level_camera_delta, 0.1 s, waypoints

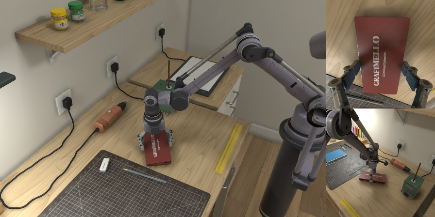R 2 869 900, 10 100 1, 99 -10 13, 94. Camera 888, 2 60 80, 100 -3 0

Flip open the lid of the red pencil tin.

R497500493501470499486
